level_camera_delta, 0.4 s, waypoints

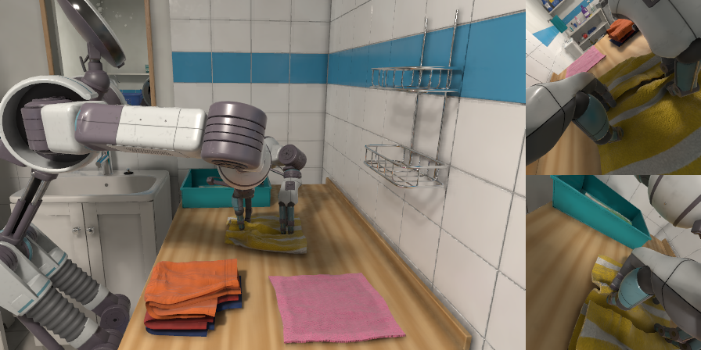R -69 514 1232, 0 100 0, 16 0 99, 1, tips 20 42 154, 26 62 154, 6 63 155. L 86 519 1222, 0 100 0, 5 0 100, 50, tips 21 -23 153, 29 -93 154, 6 -94 154. Base. Camera 543, 0 26 96, 100 -1 0

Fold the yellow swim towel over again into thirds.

R500500500500500500499t505531489i503482492m501490495 L500504500500500500499t500500500m500501500 B500500500
